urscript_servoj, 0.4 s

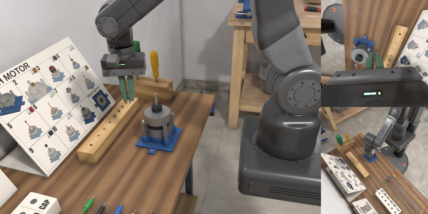R joints -11 27 98 0 55 88, 484 17 185, 0 -1 -100, 97 24 0, 7. Torso joints 488. Camera 178 674 579, 27 -81 -52, -96 -27 -7
servoj([-0.1973, 0.4695, 1.7071, -0.0086, 0.9612, 1.5354])
rq_move(238)
set_torso([0.488])

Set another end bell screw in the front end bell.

servoj([-0.2299, 0.3816, 1.9866, -0.0019, 0.7729, 1.4225])
rq_move(255)
